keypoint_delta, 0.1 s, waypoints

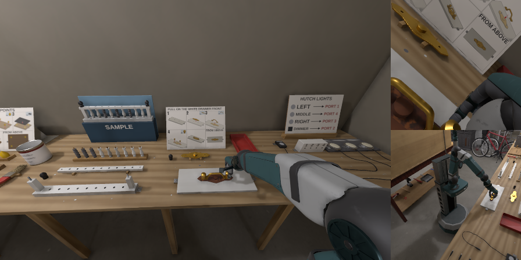R 171 549 467, 0 100 0, -1 0 100, 12, tips 14 28 124, 15 65 125, 7 44 69. Base. Head 12 31. Camera 1453, 0 52 86, 100 0 0

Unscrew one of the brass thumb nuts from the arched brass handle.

R500500499500499513500499489t502513497i501488497m500500500 B500500500
